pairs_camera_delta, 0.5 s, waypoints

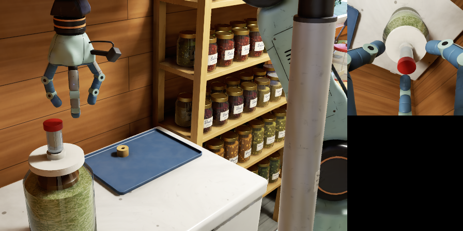R -204 -26 837, -4 91 42, -72 26 -64, 62, tips 0 -39 147, 34 20 147, -34 20 147. Base. Camera 1562, 3 -91 -42

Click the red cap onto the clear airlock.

position x=+34 y=+2 z=-7 rotation rx=+0.1 ry=+0.2 rz=-0.5 grip=-1 thumb thumb_x=+0 thumb_y=+0 thumb_z=+0 index index_x=+0 index_y=+0 index_z=+0 middle middle_x=+0 middle_y=+0 middle_z=+0 | base forward=+0 left=-1 turn_left=+0.1
